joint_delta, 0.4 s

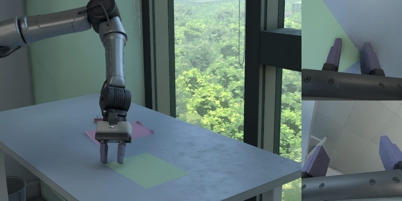R joints 91 18 -72 90 91 -99 -145, 535 -8 275, 5 16 -99, 62 -78 -10, 94. L joints -65 125 26 100 -60 17 -30, 533 372 23, 36 -35 -86, -70 -71 0, 36. Torso joints 220. Base. Camera 1687 -301 546, -79 56 -26, 58 81 -3

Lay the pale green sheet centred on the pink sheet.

R500502500503501499501500 L482510497493516481485500
